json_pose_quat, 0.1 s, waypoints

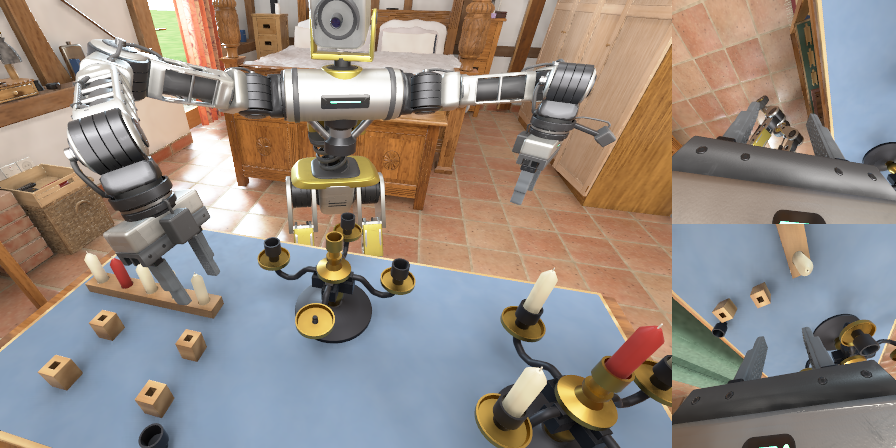R 549 -277 153, 13 25 -96, -88 48 0, 50. L 371 340 166, 0 0 -100, 66 -75 0, 67. Base. Camera 889 -120 488, -80 10 -59, 12 99 1
{"right": {"position": [0.549, -0.277, 0.153], "rotation": [0.122, -0.505, 0.851, 0.074], "gripper": 0.050}, "left": {"position": [0.371, 0.340, 0.166], "rotation": [0.000, -0.937, -0.350, 0.000], "gripper": 0.067}, "base": [0.000, 0.000, 0.000]}

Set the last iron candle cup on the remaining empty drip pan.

{"right": {"position": [0.625, -0.316, 0.113], "rotation": [0.224, -0.329, 0.914, 0.077]}, "left": {"position": [0.371, 0.341, 0.166], "rotation": [0.001, -0.938, -0.348, 0.003]}}
